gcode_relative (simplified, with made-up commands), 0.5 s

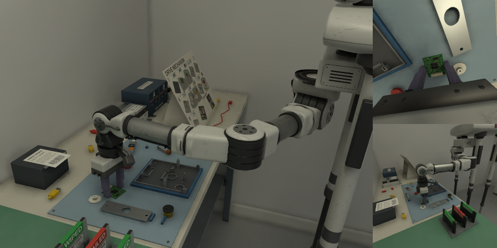R 713 369 12, 1 0 -100, 8 100 0, 45. Base. Camera 192 977 584, 39 -82 -42, -90 -44 3

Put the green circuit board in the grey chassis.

G91 G1 X-8.7 Y-16.9 Z24.8 A0.0 B0.0 C1.7 S41.3
